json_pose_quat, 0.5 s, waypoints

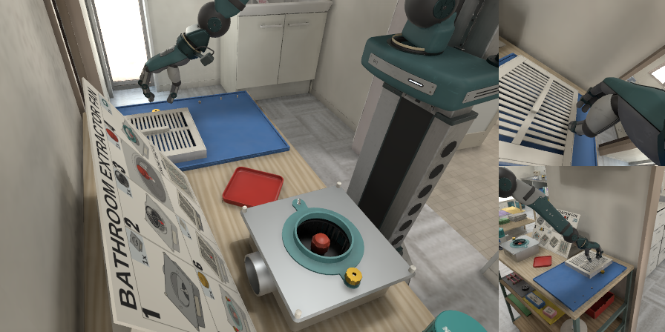R 681 -221 93, 14 -4 -99, 92 -37 14, 31, tips 15 24 125, 21 70 125, 4 70 125. Base. Camera 837 544 496, -38 -67 -64, -89 45 5
{"arm": {"position": [0.681, -0.221, 0.093], "rotation": [0.055, 0.825, 0.560, 0.045], "gripper": 0.031, "thumb": [0.015, 0.024, 0.125], "index": [0.021, 0.070, 0.125], "middle": [0.004, 0.070, 0.125]}, "base": [0.000, 0.000, 0.000]}

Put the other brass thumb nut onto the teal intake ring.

{"arm": {"position": [0.690, -0.276, 0.077], "rotation": [0.002, 0.842, 0.539, 0.000], "thumb": [0.014, 0.023, 0.125], "index": [0.020, 0.070, 0.125]}, "base": [0.001, 0.000, 0.000]}
